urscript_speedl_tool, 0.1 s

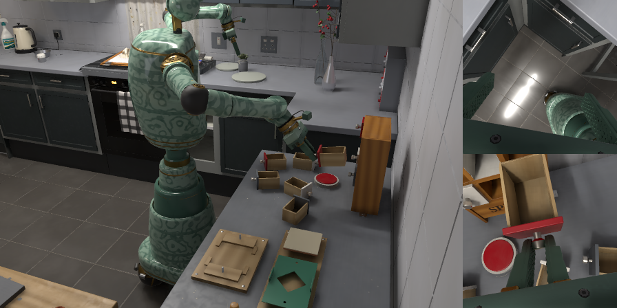R 271 635 1207, 64 74 -24, -35 0 -94, 14. L 23 480 2138, 34 94 1, 6 -1 -100, 110. Base. Camera 807, -1 46 89, 100 2 0

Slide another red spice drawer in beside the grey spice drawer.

speedl(in_tool([0.044, -0.002, 0.051, 0.03, 0.00, -0.03]), a=5) # right
rq_move(255) # right
speedl(in_tool([0.000, 0.000, 0.000, 0.00, 0.00, 0.00]), a=5) # left
rq_move(0) # left
set_base([0.000, 0.000, 0.00])
